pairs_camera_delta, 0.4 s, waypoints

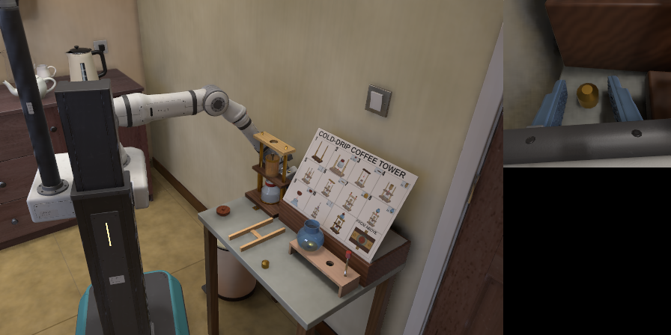R 210 112 1647, 62 74 -26, -68 35 -64, 45. Base. Camera 929, 3 -87 -49

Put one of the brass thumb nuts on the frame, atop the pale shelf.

position x=+1 y=+6 z=+3 rotation rx=+0.0 ry=+0.0 rz=+0.0
